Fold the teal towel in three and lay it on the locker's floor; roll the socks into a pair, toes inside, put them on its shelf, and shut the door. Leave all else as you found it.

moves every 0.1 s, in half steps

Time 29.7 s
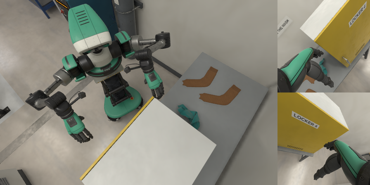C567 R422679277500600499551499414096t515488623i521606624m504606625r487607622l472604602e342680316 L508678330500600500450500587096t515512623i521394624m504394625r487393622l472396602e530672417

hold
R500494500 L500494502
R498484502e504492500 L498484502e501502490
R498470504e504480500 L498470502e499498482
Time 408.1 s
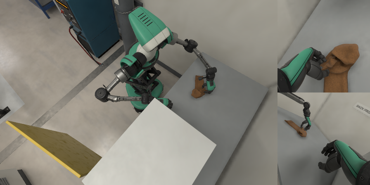C567 R542759335537593497593463495031t515523624i521570625m504570625r487571622l473572609e419734346 L637791382493598516460483590029t515476624i521433626m504431625r487432622l472430609e608752476

Lt500496500i500506500m500505500r500505500l500505500
Lt500496500i500506500m500505500r500505500l500505500
Lt500495500i500506500m500505500r500505500l501505500
Lt499495500i500506500m500505500r500505500l501505500
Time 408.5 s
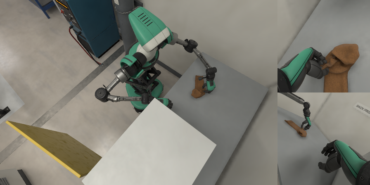C567 R542759335537593497593463495031t515523624i521570625m504570625r487571622l473572609e419734346 L637791382493598516460483590017t516471625i521441626m504437625r487439622l472437609e608752476

Lt499495500i500507500m500505500r500505500l500505500
Lt500495500i500507500m500505500r500505500l500505500
Lt500495500i500507499m500505500r500505500l500505500
Lt500495500i500507498m500505500r500505500l500505500
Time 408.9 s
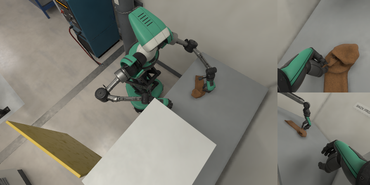C567 R542759335537593497593463495031t515523624i521570625m504570625r487571622l473572609e419734346 L637791382493598516460483590004t515465625i521449626m504443625r487445622l472443609e608752476

Lt500495500m500505500r500506500l500505500
Lt500494500m500505500r500506500l500505500
Lt500492499m500505500r500505500l500505500
Lt500491499m500506500
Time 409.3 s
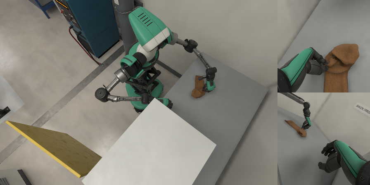C567 R542759335537593497593463495031t515523624i521570625m504570625r487571622l473572609e419734346 L637791382493598516460483590000t514463626i522449626m504449626r487452622l472449609e608752476

Lt502486496i499507498m500503498
Lt504469486i498516493m501508495
Lt507455474i496526487m501512492
Lt508452470i498527485m501514492
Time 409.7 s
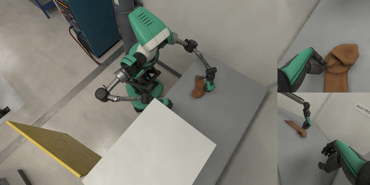C567 R542759335537593497593463495031t515523624i521570625m504570625r487571622l473572609e419734346 L637791382493598516460483590000t513461625i519450625m505450626r487453622l472451609e608752476

hold
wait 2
Lt508454471
hold
L498496502
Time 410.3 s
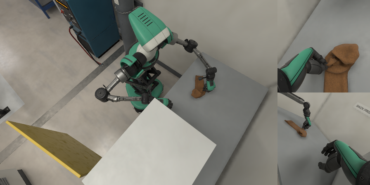C567 R542759335537593497593463495031t515523624i521570625m504570625r487571622l473572609e419734346 L637791382493598516460483590000t514460625i521449626m504450626r487453622l472451609e608752476

L494490504500498500500
L489482507500496500500
L481476510500496500500
L473476512498494500500
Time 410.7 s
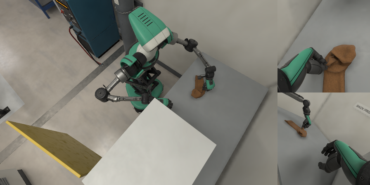C567 R542759335537593497593463495031t515523624i521570625m504570625r487571622l473572609e419734346 L634788383493599516458483589000t514460625i521449626m504450626r487453622l472451609e608752478

L467482517498492498500
L463492519496490498500
L461502519496490498500
L465512517494492498500
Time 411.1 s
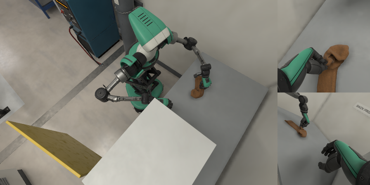C567 R542759335537593497593463495031t515523624i521570625m504570625r487571622l473572609e419734346 L628786386494599512453486587000t514460625i521449626m504450626r487453622l472451609e608753484

L471516514496494498500
L479514510496494498500e498502520
L486510505
L492506503
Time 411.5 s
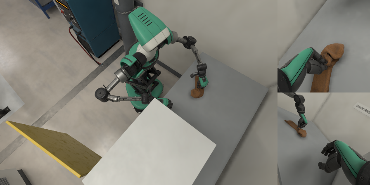C567 R542759335537593497593463495031t515523624i521570625m504570625r487571622l473572609e419734346 L623789388495599509449489585000t514460625i521449626m504450626r487453622l472451609e608754489

hold
hold
L500502500
Lt507460478i497523489m501511494r500499500l500499500
L500504500t503482492i499508496m500501497r500493500l500495500
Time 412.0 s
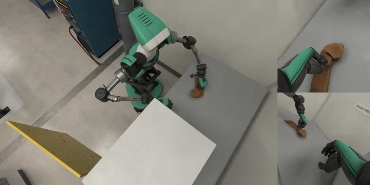C567 R542759335537593497593463495031t515523624i521570625m504570625r487571622l473572609e419734346 L623790388494599509449489585000t514460625i522449626m507450626r487453622l472451609e607754489

L500504500t501496498i499501499m499499499r500494500
L500504500t501505499i499490500m498493499r500489500l500491500
Lt501512499i499483500m498486500r500489500l500489500
Lt501513500i499486498m498486500
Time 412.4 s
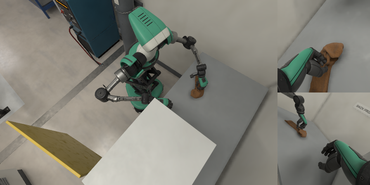C567 R542759335537593497593463495031t515523624i521570625m504570625r487571622l473572609e419734346 L623790388494599509449489585014t515467624i521436626m504438625r487440622l472439609e607754489

Lt500507500i500495499m499493500r500494500l500492500
Li500502500m500500501l500496500
Lt500501500i501500501m501500500r500496500l500495500
hold
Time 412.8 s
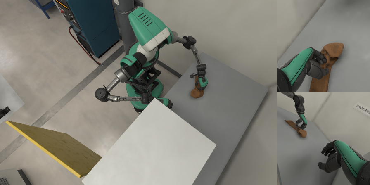C567 R542759335537593497593463495031t515523624i521570625m504570625r487571622l473572609e419734346 L623790388494599509449489585022t515472624i521434625m504435625r487434622l472432609e607754489

L500498502t500503501i500497500m500497500r500496500l500496500
L500496502m500497500l500497500
L500490500500502500500t500503500i500498500m500497500r500497500l500497500
L500480500500506500500t500503500i500497500m500497500r500497500l500497500
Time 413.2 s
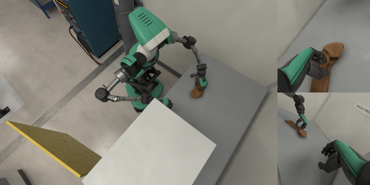C567 R542759335537593497593463495031t515523624i521570625m504570625r487571622l473572609e419734346 L623789389494599509450489586028t515475624i521432625m504431625r487431622l472429609e607754489

L500468500500510500500t500502500i500498500m500498500r500499500l500499500
L500458500500516498500t500505500i500495500m500495500r500495500l500495500
L498454496500520498500t500502500i500498500m500498500r500498500l500498500
L495460492498526500500t500507500i500494500m500494500r500494500l500494500
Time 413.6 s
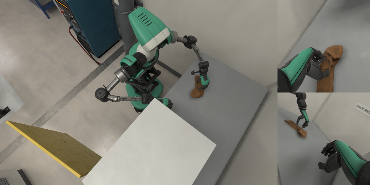C567 R542759335537593497593463495031t515523624i521570625m504570625r487571622l473572609e419734346 L623781388497599510460490591036t515479625i521427625m504427625r487427622l472425609e609751488

L493468489498530502500t500502500i500498500m500498500r500498500l500498500
L493476485500534500500t500507500i500493500m500494500r500494500l500493500
L491482483500536500500t500502500i500499500m500499500r500498500l500498500
L491484483498538500500t500506500i500494500m500494500r500494500l500494500
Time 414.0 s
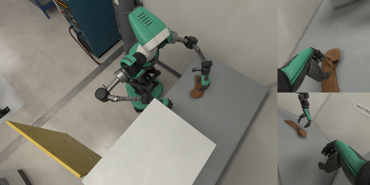C567 R542759335537593497593463495031t515523624i521570625m504570625r487571622l473572609e419734346 L621777385498599510484490598047t515484625i521422625m504422625r487422622l472419610e609750485

L491484483498538500500t500502500i500499500m500498500r500498500l501499500
L491484483498538500500t500507500i500493500m500493500r500494500l501494500
L490484481500538500500t501502500i500498500m500499500r500499500l500499500
L491484483500538500500t501506500i500494500m500494500r500494500l500494499
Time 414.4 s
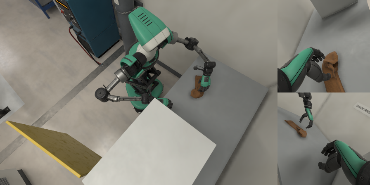C567 R542759335537593497593463495031t515523624i521570625m504570625r487571622l473572609e419734346 L619774381501600509511490599057t515489625i521417626m504417625r487417622l472415610e610749480

L491484483500538500500t500502500i500498500m500498500r500498500l500498500
L493486483498536500500t500507500i500493500m500493500r500492500l500494499
L493488485498532500500m500494500
L493490489500524500500l500497499
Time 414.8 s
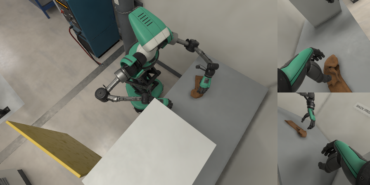C567 R542759335537593497593463495031t515523624i521570625m504570625r487571622l473572609e419734346 L618771378503600508534491594071t515496625i521410626m504410625r487409622l472409609e609747473

L495492492500516500500
L498496496500508500500
hold
hold
hold
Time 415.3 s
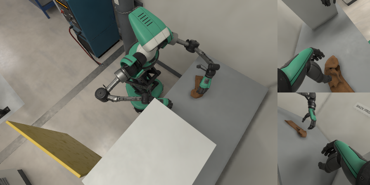C567 R542759335537593497593463495031t515523624i521570625m504570625r487571622l473572609e419734346 L617770377504600508539491592072t515497625i521410626m504409625r487409622l472407608e609747471

L496506494504500498500r500502500l500502501
L493514485510502495500t500490500i500505500m500503500r500504500l500504501
L485528469517502493500t500499500i500502500m500502500r500501500l500502501
L481538459523502490500t500495500i500503500m500502500r500502500l500501500
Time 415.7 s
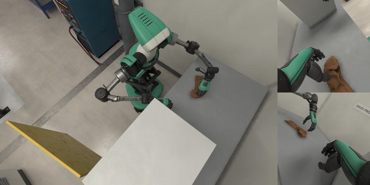C567 R542759335537593497593463495031t515523624i521570625m504570625r487571622l473572609e419734346 L615774373507598516540482590065t515492625i521413626m504411625r487411622l472410609e608746466

L479546458527504488500t501479497i500512499m500508499
L483548461525504488500t500496500i500502500m500502500
L488550475519502490500t500506500i500497500e484492453
L495550490512502495500
